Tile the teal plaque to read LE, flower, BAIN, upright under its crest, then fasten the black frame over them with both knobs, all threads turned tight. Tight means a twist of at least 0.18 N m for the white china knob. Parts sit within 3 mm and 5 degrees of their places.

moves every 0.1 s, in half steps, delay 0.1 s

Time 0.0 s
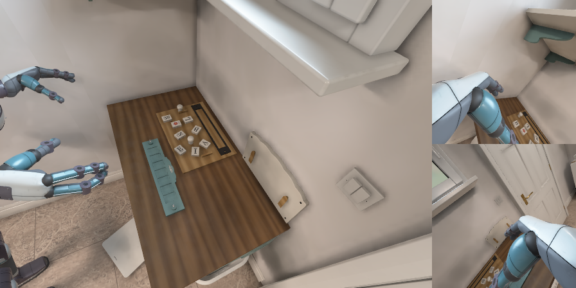C551 R424609322536540584590510457119t521486652i530630654m506630655e391656198 L365633417589544513515500401119t521513652i530370654m506370654e251701393

hold
B502498499
B507495497
B515489493
B523482489
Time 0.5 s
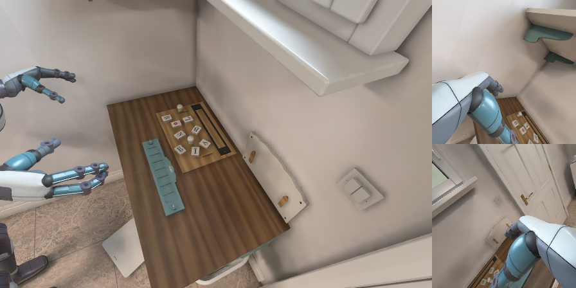C551 R426609321537540584589510456119t521486652i530630654m506630655e392656198 L367632416589543513515500401119t521513652i530370654m506370654e252701393

B530476486
B536472483
B541468481
B546464479
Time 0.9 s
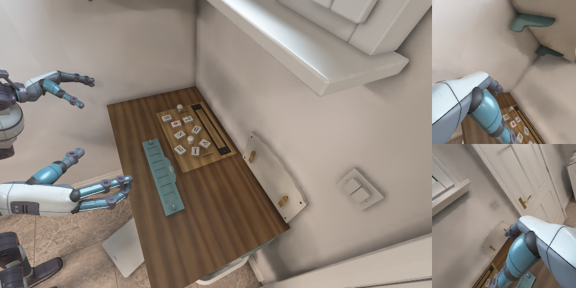C551 R444609313540540582587510452119t521486652i530630654m506630655e403656192 L389633410590544509510500401119t521513652i530370654m506370654e271701392

B549462478
B550460476
B550460476
B550460476
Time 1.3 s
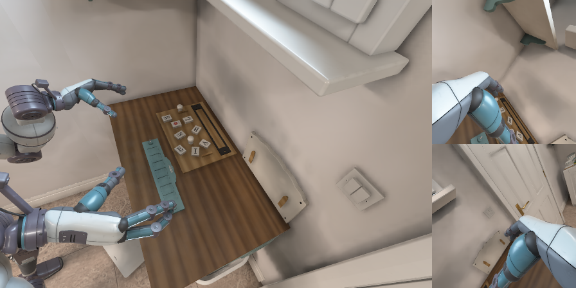C551 R475609297546540579584510446119t521486652i530630654m506630655e426656179 L427633399590544503503500400119t521513652i530370654m506370654e311701388

B549462477
B546464479
B541468481
B536472483
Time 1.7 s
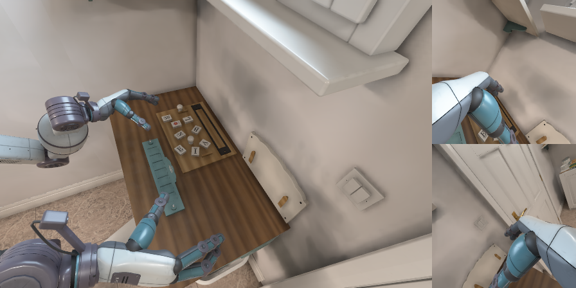C551 R497609284550540577581510442119t521486652i530630654m506630655e440656170 L455633388590544498498500400119t521513652i530370654m506370654e335701385

B530476485
B523482489
B515488493
B508494497
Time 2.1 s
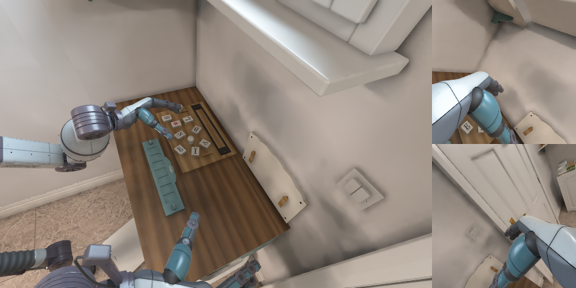C551 R512610274553540575579511439119t521486652i530630654m506630655e452656161 L474633379590544495494500400119t521513652i530370654m506370654e355701380

hold
hold
hold
hold
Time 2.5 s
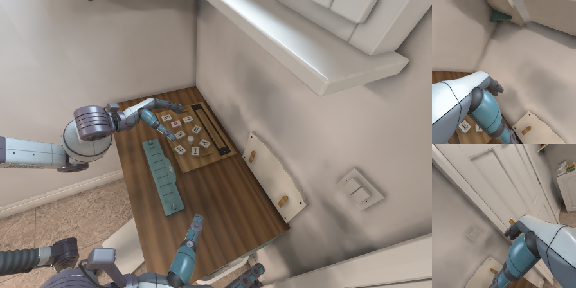C551 R513609273553540575578510439119t521486652i530630654m506630655e454656160 L475633379590544494494500400119t521513652i530370654m506370654e358701380

hold
hold
Li498500500m500512500
Li495500500m500542491
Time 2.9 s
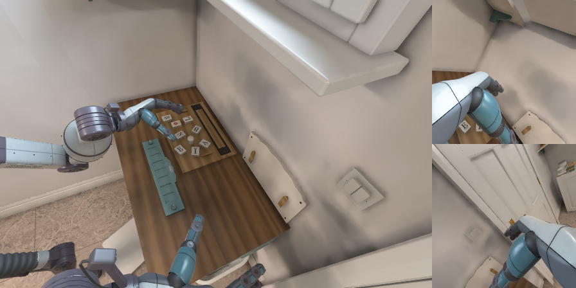C551 R513609273553540575578510439119t521486652i530630654m506630655e454656160 L475633379590544494494500400119t521513652i530370654m506370654e358701380

Li493500499m501566464
Li494500499m502557446
Lm501529456
Lm500508476
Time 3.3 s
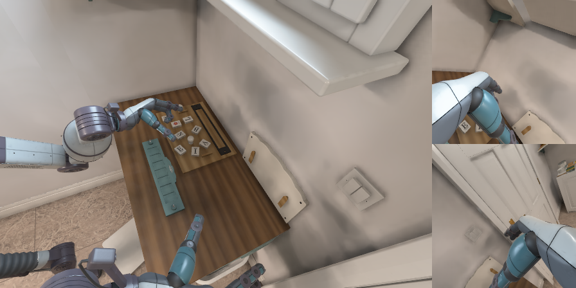C551 R513609273553540575578510439119t521486652i530630654m506630655e454656160 L475633379590544494494500400087t521514652i523371653m507442609e358701380

Lm501503491
Lm501501495
hold
Lm500499499
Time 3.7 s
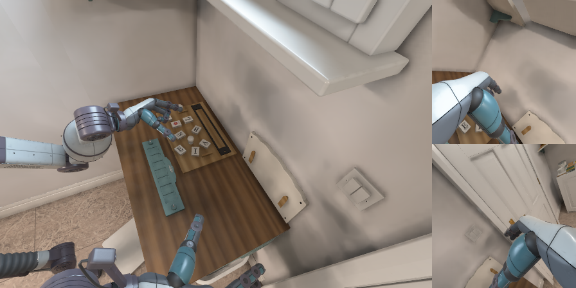C551 R513609273553540575578510439119t521486652i530630654m506630655e454656160 L475633379590544494494500400085t521514652i522371653m509446593e358701380

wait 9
L497524507501490502500t500498500i500509502
L495552510500478504500t500495501i500512502
L493582516500466507500t500492501i500513501e479528461
L491596520500458507500t500491501i500511500e480530456
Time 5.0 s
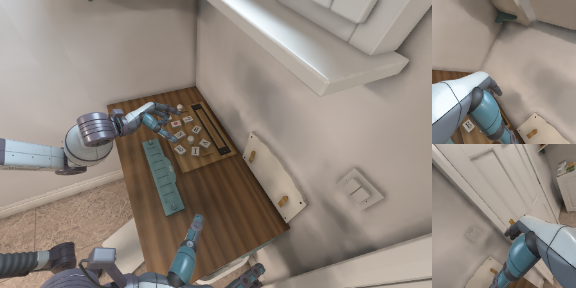C551 R513609273553540575578510439119t521486652i530630654m506630655e454656160 L474639381589545503503500400076t522510653i522381654m508446593e357703377

L491606524500454507500t500490500i500510500e482530450
L491610524498452508500t500490500i500510500e489528446
L493608523498452508500t500490500i500511500e498526438
L493608523498452508500t500489500i500506500e503528424
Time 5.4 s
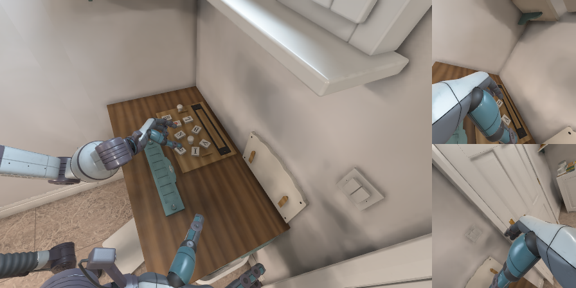C551 R513609273553540575578510439119t521486652i530630654m506630655e454656160 L472661386582550529534499406057t522497653i522395654m508445593e353709368

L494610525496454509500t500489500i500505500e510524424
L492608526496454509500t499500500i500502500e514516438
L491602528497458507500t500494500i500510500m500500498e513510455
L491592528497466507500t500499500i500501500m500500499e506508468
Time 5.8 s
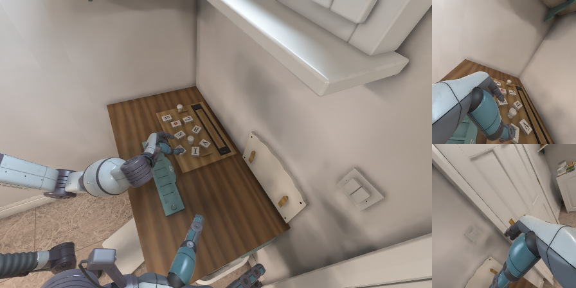C551 R513609273553540575578510439119t521486652i530630654m506630655e454656160 L470683392566555551561500421045t521489653i522401654m508445593e354713354

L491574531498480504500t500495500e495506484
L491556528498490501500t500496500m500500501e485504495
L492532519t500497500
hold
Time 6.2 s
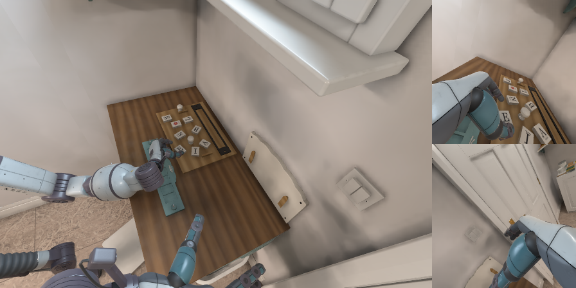C551 R513609273553540575578510439119t521486652i530630654m506630655e454656160 L468697399558557558571500429039t521483653i522402654m508446593e353715350

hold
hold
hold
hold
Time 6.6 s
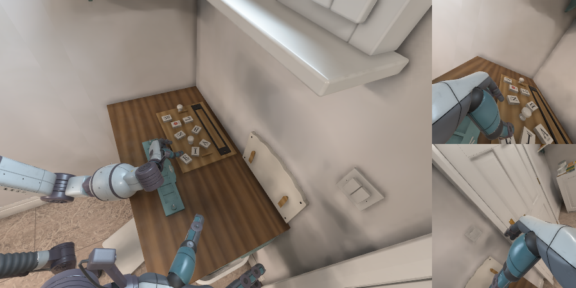C551 R513609273553540575578510439119t521486652i530630654m506630655e454656160 L468697399558557558571500429039t521483653i522402654m508446593e352715350

hold
hold
L511490484
L524482467
L536480448e545494478
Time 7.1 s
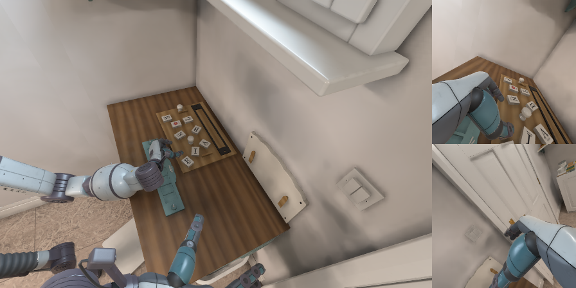C551 R513609273553540575578510439119t521486652i530630654m506630655e454656160 L468697398558557558571500429039t521483653i522402654m508446593e353715350

L539490444501502502500
L534506452
L523522468
L511520484
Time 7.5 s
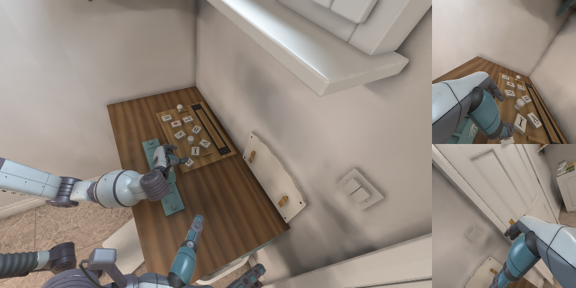C551 R513609273553540575578510439119t521486652i530630654m506630655e454656160 L476695388558557558570501429039t521483653i522402654m508446593e361714345

hold
L500500500
hold
hold
L514514496499496498500
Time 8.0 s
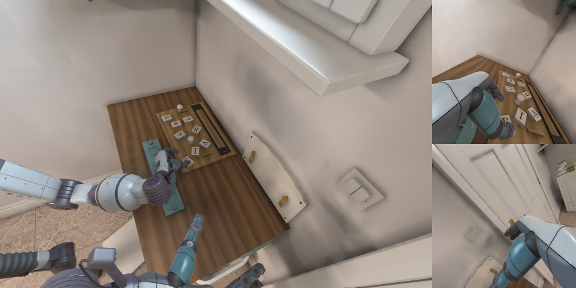C551 R513609273553540575578510439119t521486652i530630654m506630655e454656160 L477697386558557558570501429039t521483653i522402654m508446593e361714343

L527528491499494498500
L527534495e522494489
L518534503498498501500t500499500i500502500e509496499
L509534511t500495500i500505500
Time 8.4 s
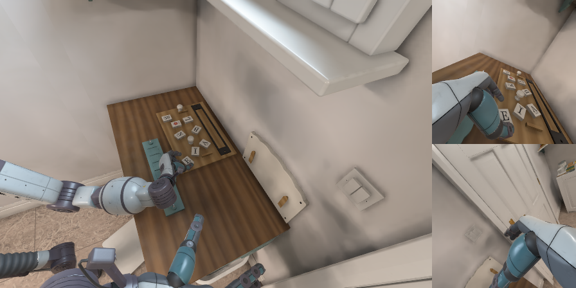C551 R513609273553540575578510439119t521486652i530630654m506630655e454656160 L481701384557557559572500431039t521483653i522402654m508446593e364714340

L508532509t500492500i500508500
L504520507t500490500i501510500
Lt500500499i500501500
Lt500496499i500505499m500500498
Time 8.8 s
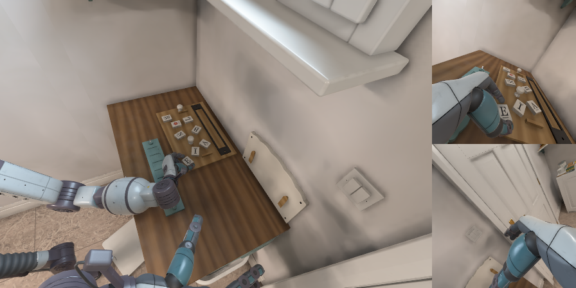C551 R512609273553540575578510439119t521486652i530630654m506630655e453656160 L483705386557557559572499431027t521475653i522410655m508446593e365713341

Lt500499500i500502500m501500500
R506504506 L504504502500500500500t500497501i500503501m500500501
Lt500497501i500502501m500500501
Lt500499500i500501500
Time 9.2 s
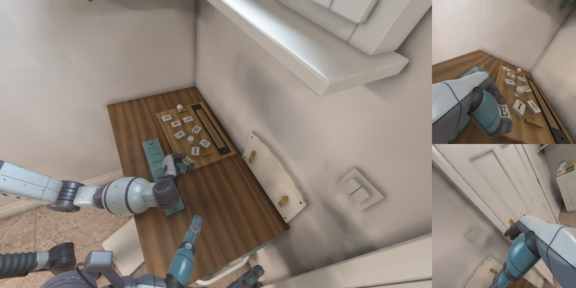C551 R512609273553540575578510439119t521486652i530630654m506630655e453656160 L483705386558557559572498431024t521473653i522412655m509446593e365713341

L502508503t500493499i501507499m500500498
Lt501488498i502512498m500501496
L504502502t501486497i502514497
L503496501t501489497i502511497m500500496
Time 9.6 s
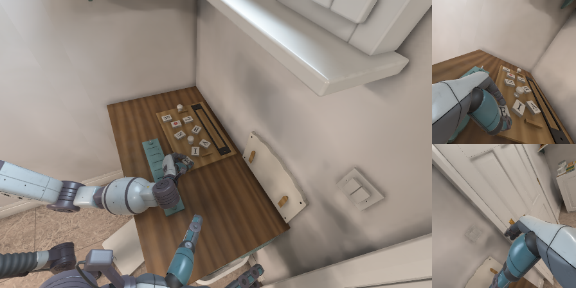C551 R512609273553540575578510439119t521486652i530630654m506630655e453656160 L483705386558556559572498431014t522467653i523419654m509446591e365713340

L503488501500500500500i501511497m500500496
R503500501 L500484500m500500496
L496486498t501489498m500500496
L496494498m500500496
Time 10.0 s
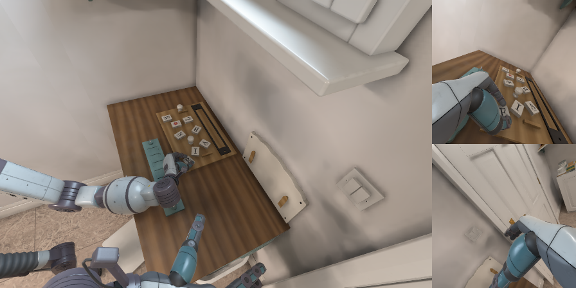C551 R513610274553540575578510439119t521486652i530630654m506630655e454656160 L484703386558557559572498431014t522467652i523419654m509446586e366713340

Lm500500496
Lm500500497
Lt500501500i500497500m500500508
Lt499503500i499495500
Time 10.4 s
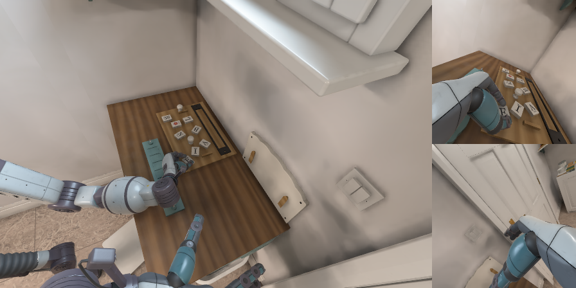C551 R513609273553540575578510439119t521486652i530630654m506630655e454656160 L483702386558557559572498431014t522466653i523419654m509446581e366713340

Lt499504501i499494501
Li500497501m500500503
L500494500498500501500t500503500i500498500m500500503
L499480498494500506500t500505500i499496500
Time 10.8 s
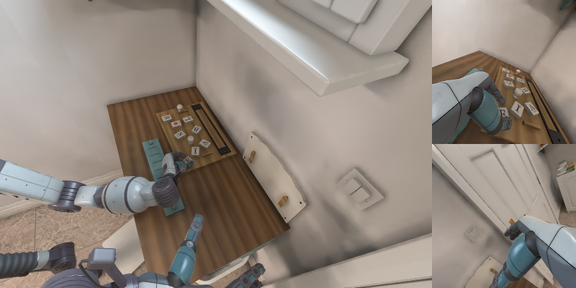C551 R513609273553540575578510439119t521486652i530630654m506630655e454656160 L483702386558556559572498431020t521470654i522413655m509446590e366713340

L500468496488500512500t501508500i499492500m500499502
L499472491482502520500t500510500i499490500
L499482491476502526500
L499490491475502529500
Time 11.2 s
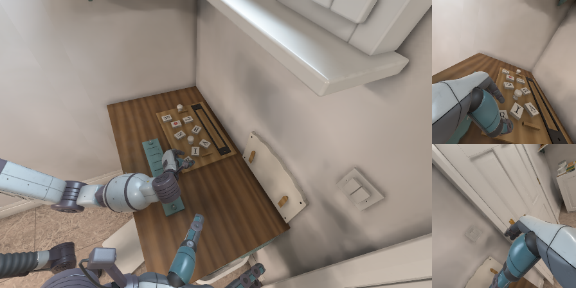C551 R513609273553540575578510439119t521486652i530630654m506630655e454656160 L483698385554565554572498430032t521478654i522405655m509446593e370711339

L502492492478500525500e544484480
L500498496484500519500e533488469
L500498496490500511500e520494464
L499500498496500505500
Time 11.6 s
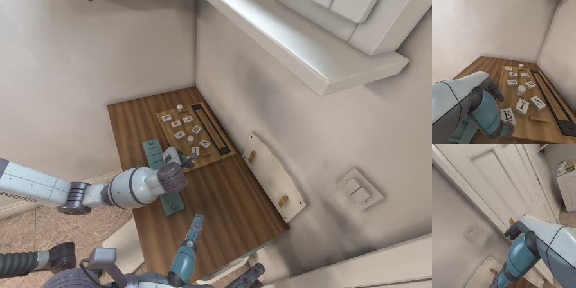C551 R513609273553540575578510439119t521486652i530630654m506630655e454656160 L482697383541581542571500430037t521482653i521402655m509446593e379708334

hold
hold
L500500500
hold
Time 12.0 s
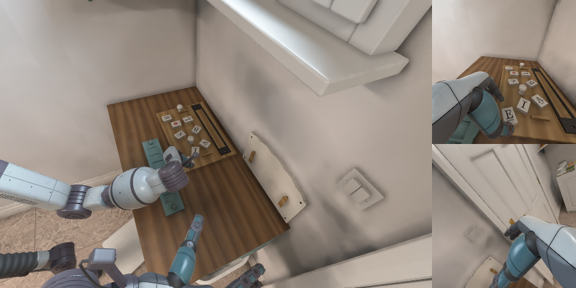C551 R513609273553540575578510439119t521486652i530630654m506630655e454656160 L482697383540582541571500430037t521482653i521402655m509446593e380708333

hold
L501514509500502500500e491502520
L501530518500504500500e483504538
L505538520e483504534
L508534514t500495500i500502500
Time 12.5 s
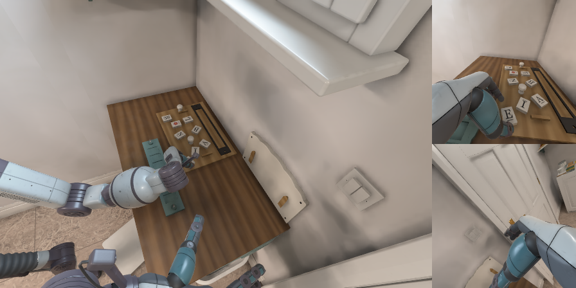C551 R513609273553540575578510439119t521486652i530630654m506630655e454656160 L482699384541582541570500429038t521482653i521402655m509446593e378708336

L511530510t500492500i500506500
L510528508i501509500
L506518506t501495500i501506500
Lt500501500i500502500
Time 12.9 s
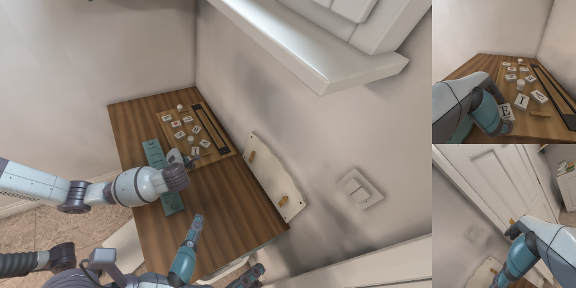C551 R513609273553540575578510439119t521486652i530630654m506630655e454656160 L484706387541582540570500429028t521475653i522407655m509446593e377709338

Lt500496499i500507499m500500499
Lt500490498i501512498m500500496
Lt501485497i502515497
Lm500500496
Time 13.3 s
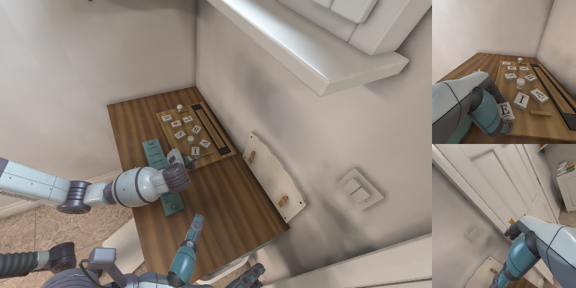C551 R513609273553540575578510439119t521486652i530630654m506630655e454656160 L484707387541582540570500429027t521475653i522409655m509446590e377709338

Lt501485497i502515497m500500496
Lm500500496
Lm500500496
L492486502500504500500
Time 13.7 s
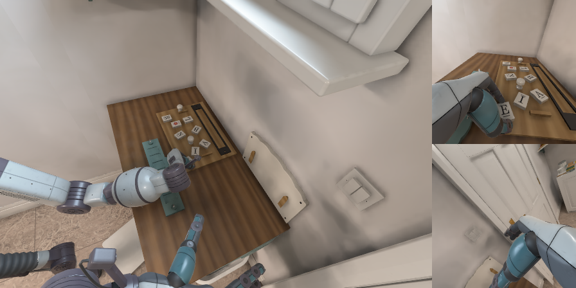C551 R513609273553540575578510439119t521486652i530630654m506630655e454656160 L484707387541582540570500429027t521475653i522410655m509445585e377709338

L479460503500510500500m500500496
L463446508500526500500
L450450514498550501500m500500497e416522562
L443468518498566501500m500499498e384526579
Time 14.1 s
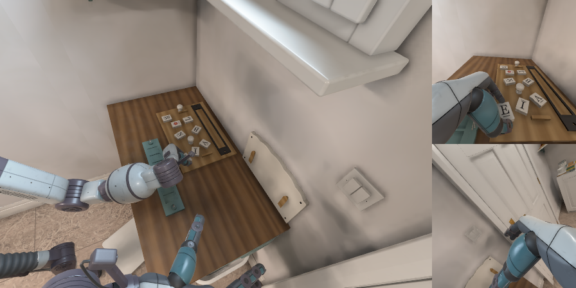C551 R513610273553540575578510439119t521486652i530630654m506630655e454656160 L480699387545582535561500421027t521475653i522410655m509445581e373710340

L445480517500574500500e371520585
L453492515500574500500e367512582
L457496514499574498500e368498587
L458498516497574499500e369484593
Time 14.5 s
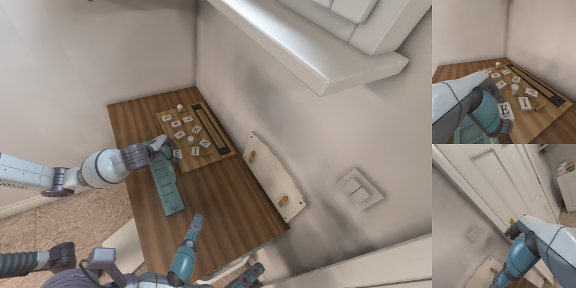C551 R513609273553540575579510439119t521486652i530630654m506630655e453656160 L470696390556582509515501401027t521475653i522410655m509444579e349714356

L457500514497576499500e371470599
L458500516497576499500e375456606
L460500515497574499500e382440611
L461502517497574499500
